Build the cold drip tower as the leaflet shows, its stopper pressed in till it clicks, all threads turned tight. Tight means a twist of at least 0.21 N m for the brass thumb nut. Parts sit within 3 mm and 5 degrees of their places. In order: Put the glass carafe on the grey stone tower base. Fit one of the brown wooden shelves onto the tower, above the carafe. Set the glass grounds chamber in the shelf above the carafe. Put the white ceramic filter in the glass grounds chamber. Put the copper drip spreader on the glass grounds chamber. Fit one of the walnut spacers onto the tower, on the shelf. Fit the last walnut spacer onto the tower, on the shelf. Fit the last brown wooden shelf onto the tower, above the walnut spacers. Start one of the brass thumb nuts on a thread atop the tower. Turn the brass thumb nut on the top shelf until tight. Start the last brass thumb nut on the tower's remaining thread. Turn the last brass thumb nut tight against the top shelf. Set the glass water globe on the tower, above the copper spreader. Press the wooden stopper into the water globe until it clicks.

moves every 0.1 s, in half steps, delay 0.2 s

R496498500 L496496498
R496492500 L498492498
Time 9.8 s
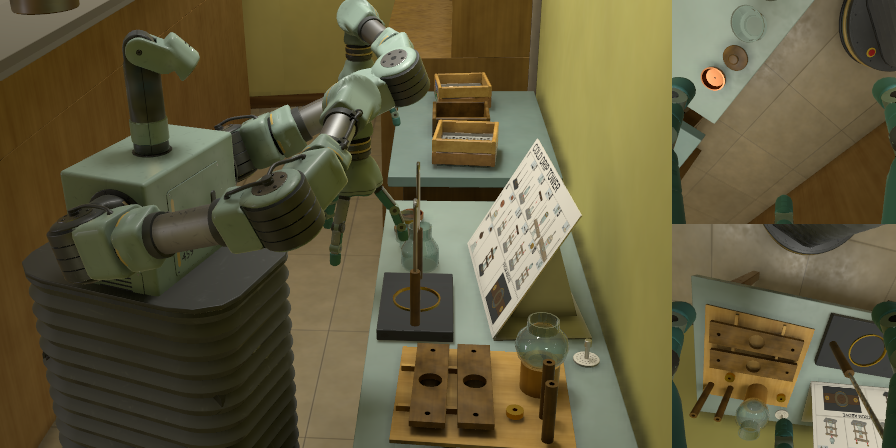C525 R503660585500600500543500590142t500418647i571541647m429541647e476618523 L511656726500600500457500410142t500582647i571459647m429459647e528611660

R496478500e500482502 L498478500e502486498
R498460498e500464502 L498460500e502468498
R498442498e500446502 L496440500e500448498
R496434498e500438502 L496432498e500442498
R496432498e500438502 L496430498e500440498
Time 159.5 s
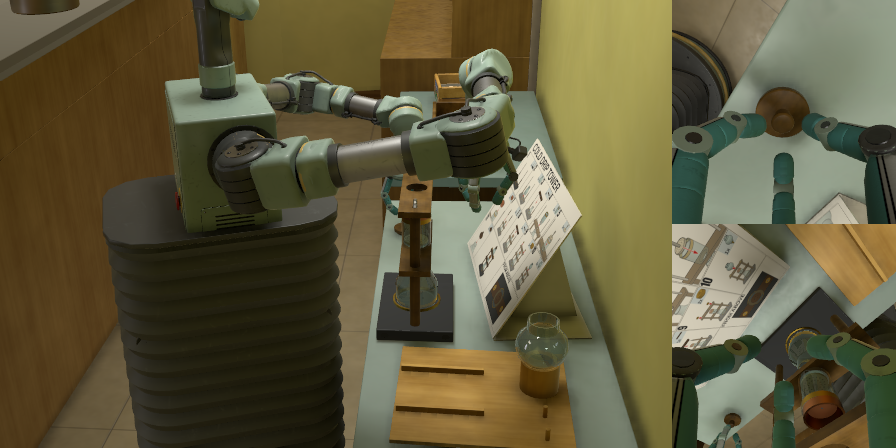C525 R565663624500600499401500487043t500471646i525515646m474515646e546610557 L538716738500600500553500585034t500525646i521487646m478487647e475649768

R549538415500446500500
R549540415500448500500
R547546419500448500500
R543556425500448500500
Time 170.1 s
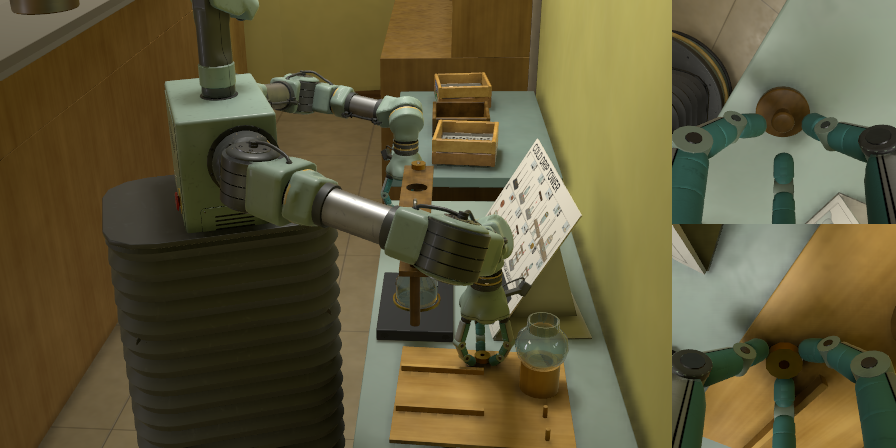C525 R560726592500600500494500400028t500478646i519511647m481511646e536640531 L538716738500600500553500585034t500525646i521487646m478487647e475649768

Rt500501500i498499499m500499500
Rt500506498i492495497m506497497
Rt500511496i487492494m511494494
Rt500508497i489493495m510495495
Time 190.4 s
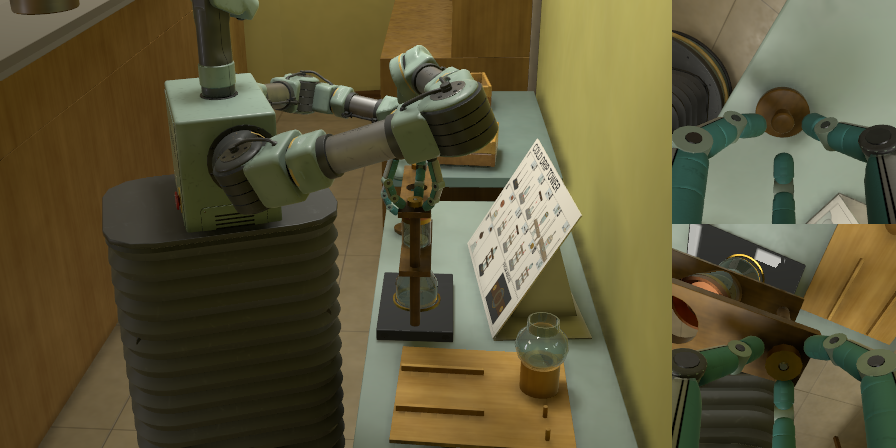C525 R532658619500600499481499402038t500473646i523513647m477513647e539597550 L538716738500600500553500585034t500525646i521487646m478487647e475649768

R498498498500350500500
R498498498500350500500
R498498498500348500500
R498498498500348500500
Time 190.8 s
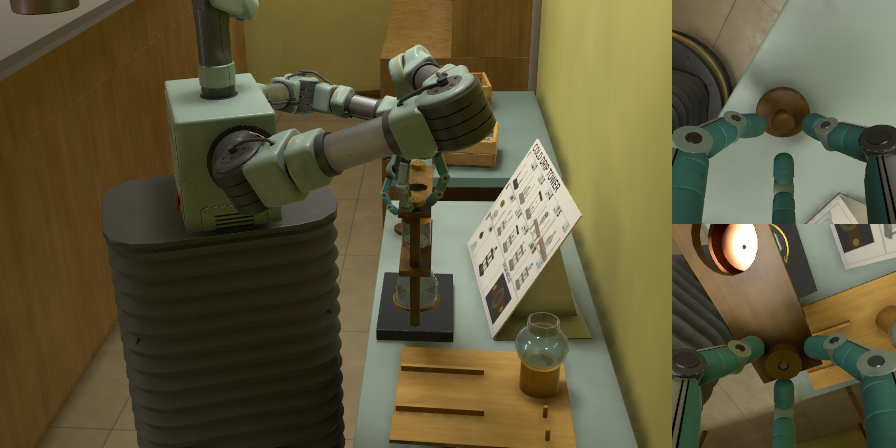C525 R532658619501600500565499424038t500473646i523513647m477513647e538594549 L538716738500600500553500585034t500525646i521487646m478487647e475649768

R498498498500348500500
R498498498500348500500
R498498498500350500500
R498498498500350500500
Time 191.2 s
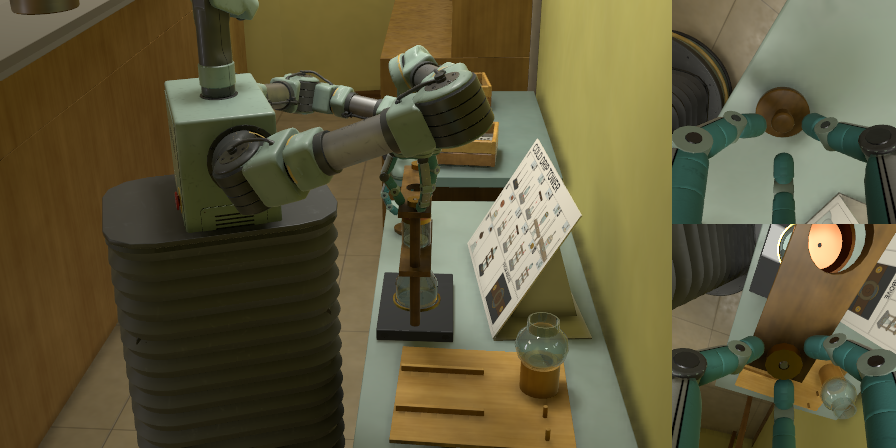C525 R532658619501600500599499484038t500473646i523513647m477513647e538593549 L538716738500600500553500585034t500525646i521487646m478487647e475649768

R498498498500356500500
R498498498500394500500
R498498498500436500500
hold
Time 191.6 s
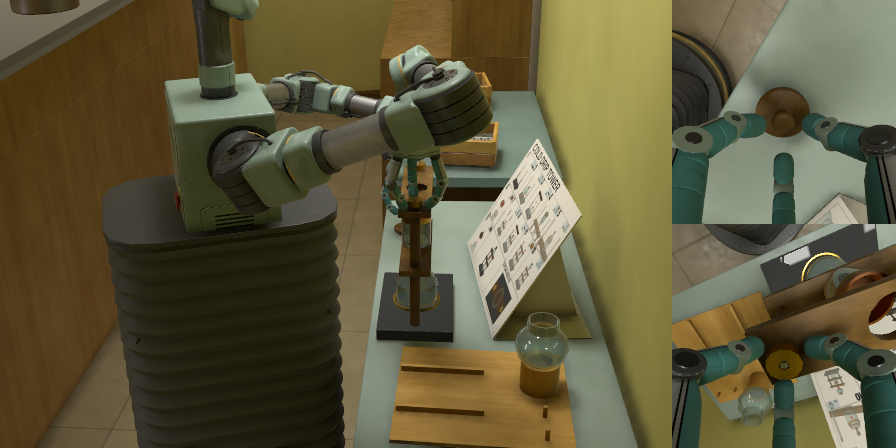C525 R532658619500600500581499559038t500473646i523513647m477513647e537592549 L538716738500600500553500585034t500525646i521487646m478487647e475649768

hold
hold
hold
Rt500504500i496498500m503498500
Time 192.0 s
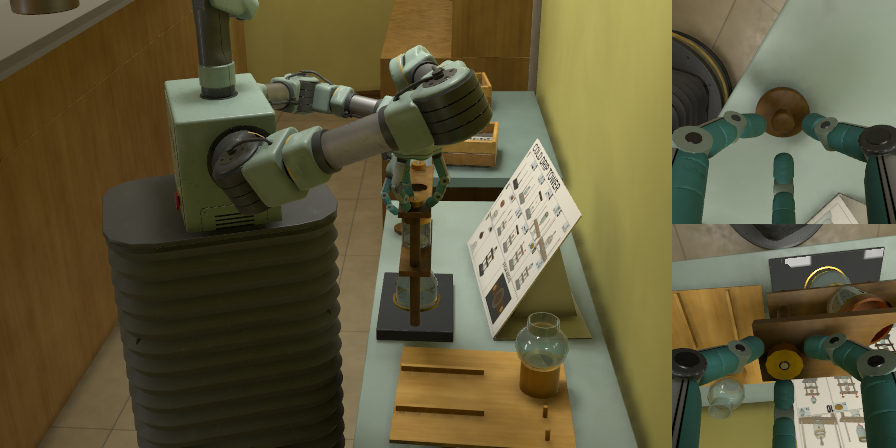C525 R532658619500600500568500573038t500473646i523513647m477513647e537592549 L538716738500600500553500585034t500525646i521487646m478487647e475649768

Ri495497500m504498500
Rt500505500m504498500
Rt500505500i495497500m504498500
Rt500504500i495497500m504497500
Rt500505500i497499499m504497500
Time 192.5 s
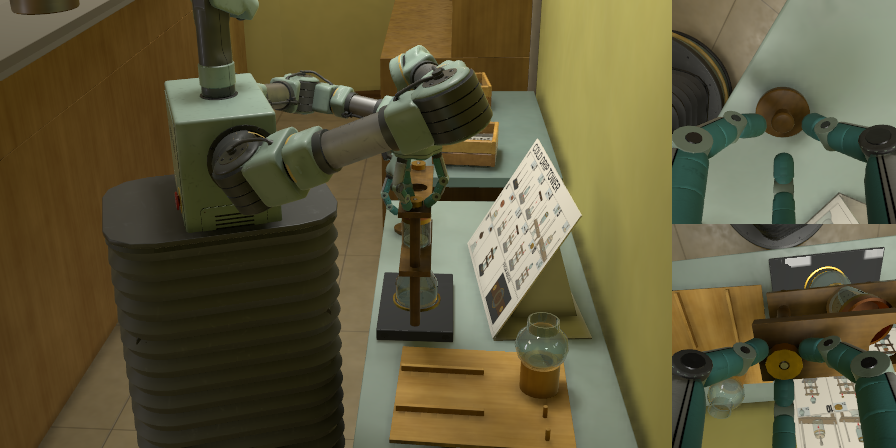C525 R532658619500600500568500573029t500478646i519511647m480512647e537592549 L538716738500600500553500585034t500525646i521487646m478487647e475649768

Rt500502499i495497498m503498499
Rt500507496i489494494m510495495
Rt500511495i485491492m515492492
Rt500509496i488492493m511493494
R498496498500508500500i488493494
R498496498500544500500e500498500
R498496498500588500500
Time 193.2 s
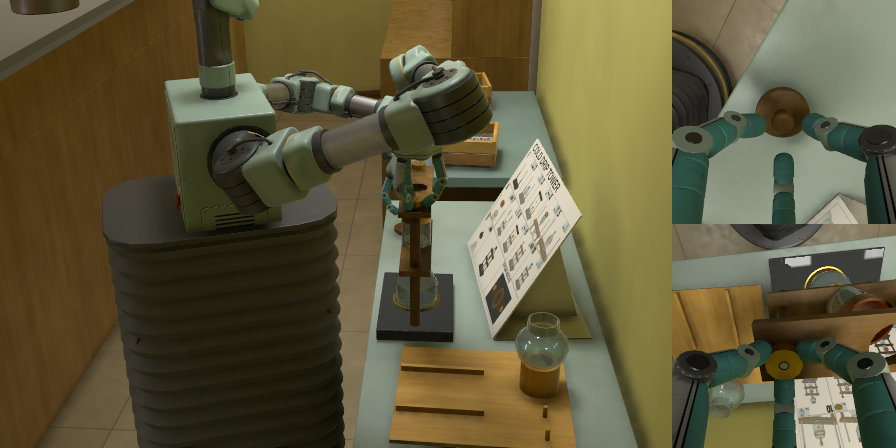C525 R532658619500600500568500573023t500480646i517510647m483510646e537592549 L538716738500600500553500585034t500525646i521487646m478487647e475649768

R498498498502624500500
R498498498502640500500
R498498498500648500500
R498498498500650500500
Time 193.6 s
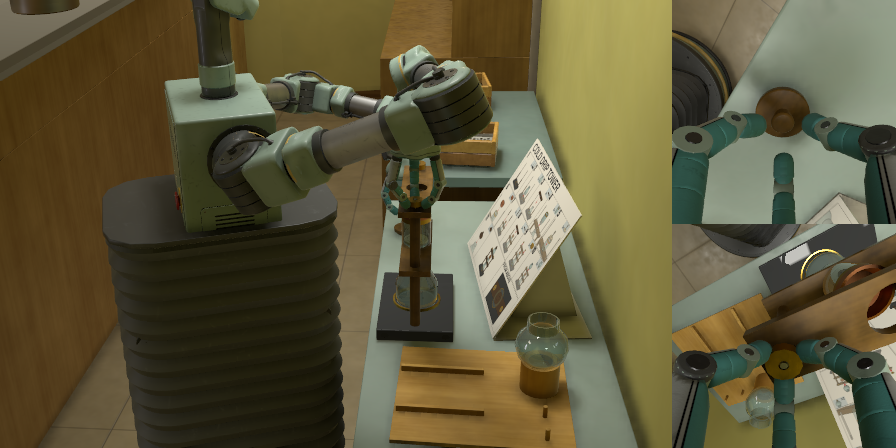C525 R532658619500600500593500537023t500480646i517510647m483510646e537592549 L538716738500600500553500585034t500525646i521487646m478487647e475649768

R498498500500652500500
R498496498500650500500e504506502
R498496498500650500500
R498498498500650500500
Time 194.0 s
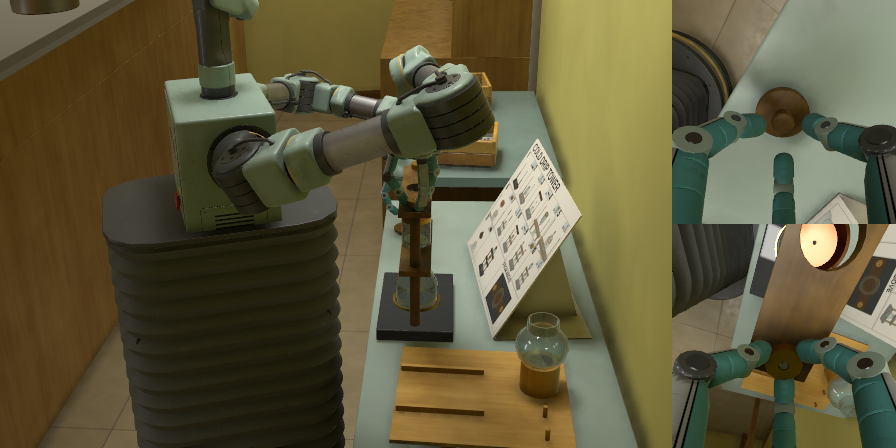C525 R532658619500600500591500459023t500480646i517510647m483510646e538594549 L538716738500600500553500585034t500525646i521487646m478487647e475649768

R498498500500652498500
R498498498500652498500
R498496498500652500500
R498496498500652500500
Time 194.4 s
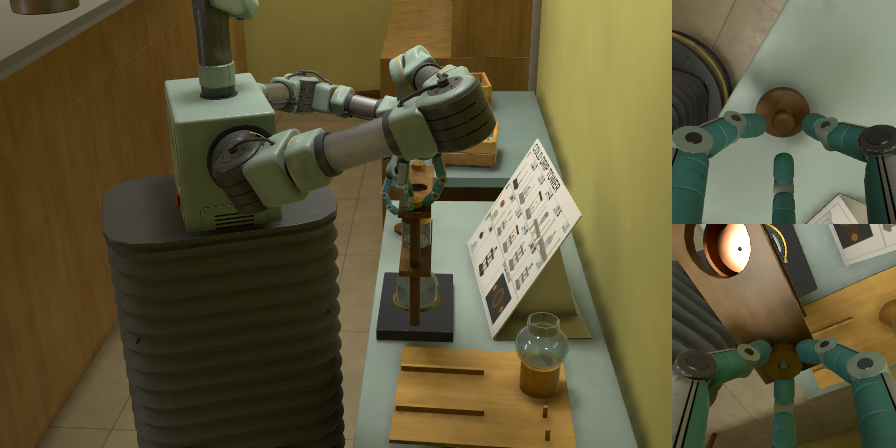C525 R532658619501600500525499403024t500480646i517510647m483510646e539596549 L538716738500600500553500585034t500525646i521487646m478487647e475649768

R498498498500652500500
R498498498500650500500
R498498498500650500500
R498498498500650500500e504512502
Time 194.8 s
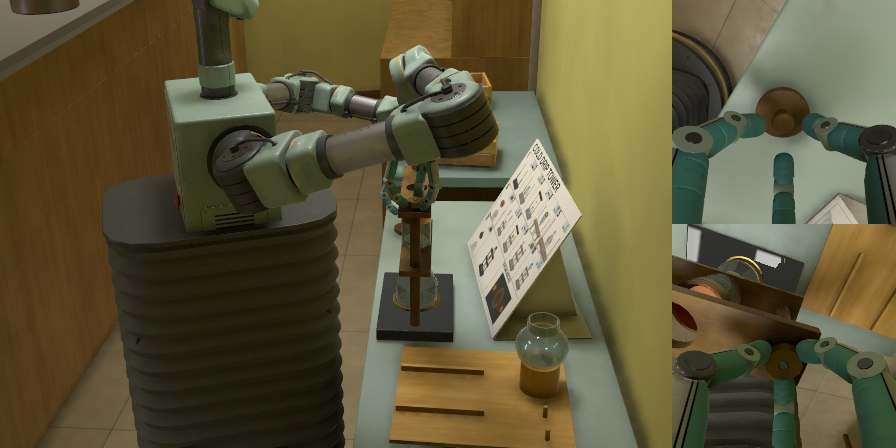C525 R532658619500600499456499410024t500480646i517510647m483510646e540598550 L538716738500600500553500585034t500525646i521487646m478487647e475649768

R498498498500652500500
R498496498500652500500
R498496498500652500500
R498498498500652500500
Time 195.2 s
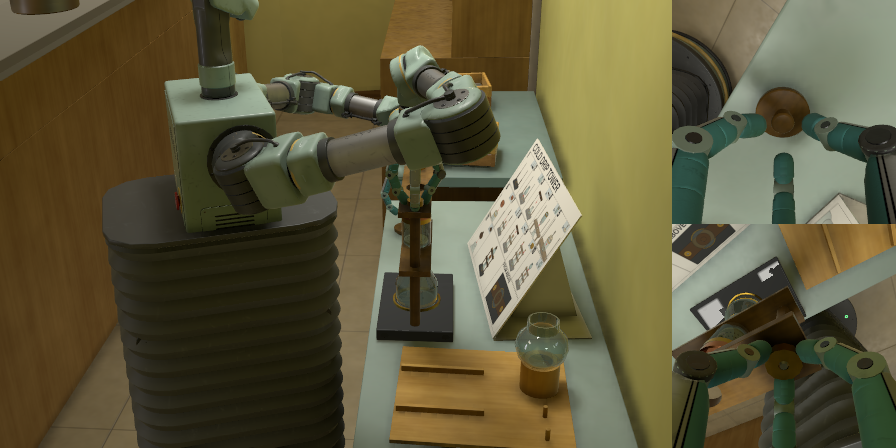C525 R532658619500600500405499469024t500480646i517510647m483510646e540600550 L538716738500600500553500585034t500525646i521487646m478487647e475649768

R498498498500652500500
R498498498500650500500
R498498498500650500500
R498498498500650500500
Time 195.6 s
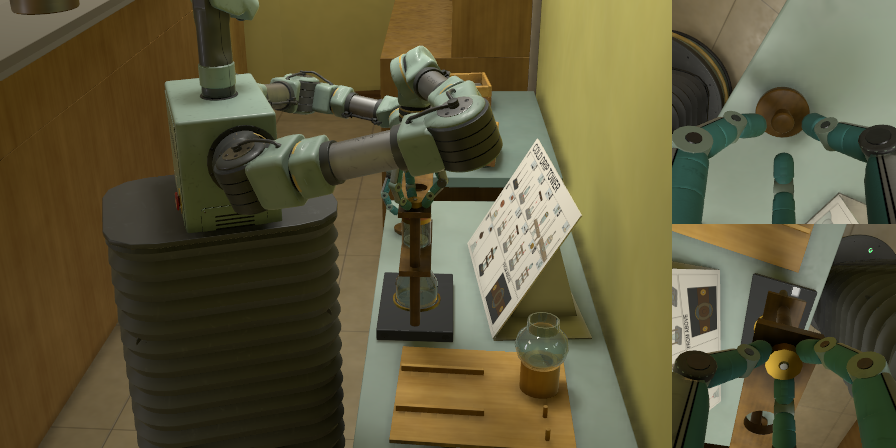C525 R532658619500600500412500547024t500480646i517510647m483510646e541603550 L538716738500600500553500585034t500525646i521487646m478487647e475649768

R498496498500652500500
R498496498500644500500
R498496498500606500500
R498498498500564500500
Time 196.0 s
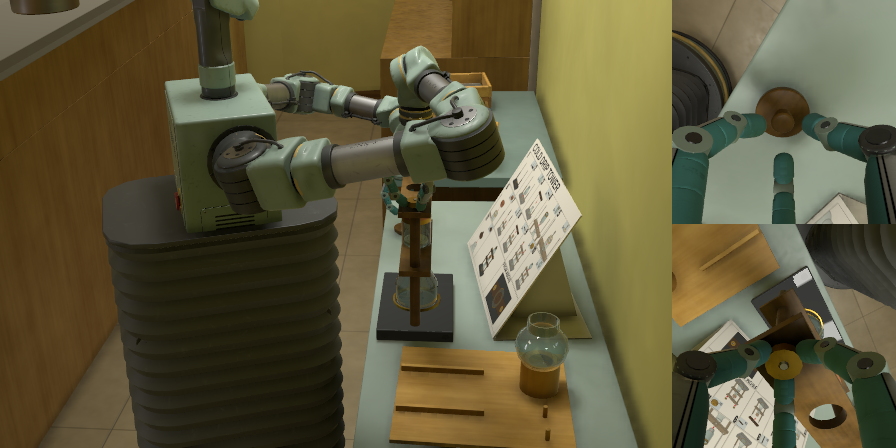C525 R532658619500600500472500596024t500480646i517510647m483510646e543606550 L538716738500600500553500585034t500525646i521487646m478487647e475649768

hold
hold
hold
hold
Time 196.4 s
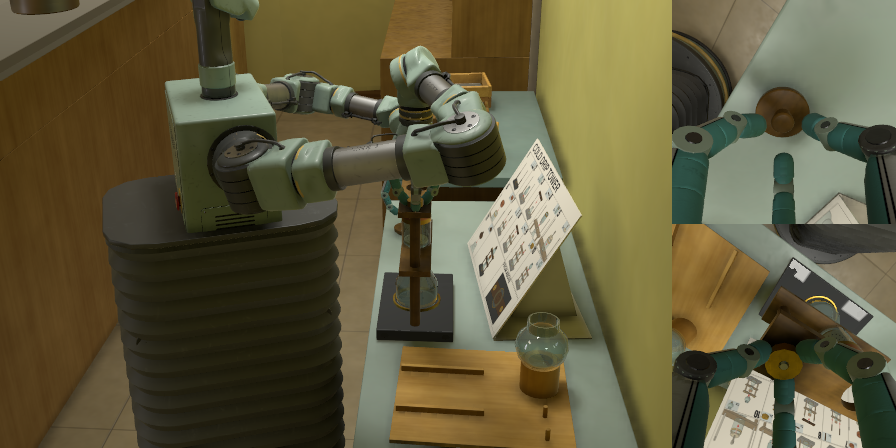C525 R532658619500600500509500600024t500480646i517510647m483510646e543609550 L538716738500600500553500585034t500525646i521487646m478487647e475649768

Rt500506497i492495496m507494496
Rt500502499i497498499m503498499
Rt500499500i501500500m499500500
Rt500498500i502501500m498501500
Rt500497500i503502500m497502500
Rt500496500i503502500m496502500
Rt500496500i504503500m496502500
Rt500497500
